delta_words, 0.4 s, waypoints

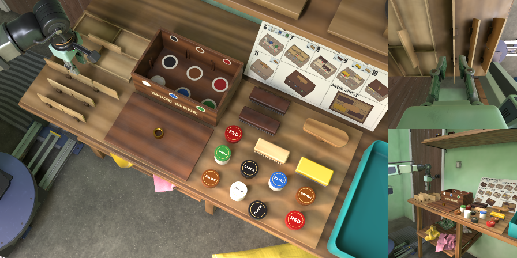R -359 1113 627, 0 100 0, -44 0 -90, 26. Base. Camera 1236, -2 93 36, 100 2 0

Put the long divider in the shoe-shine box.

R left 10 down 70 away 1
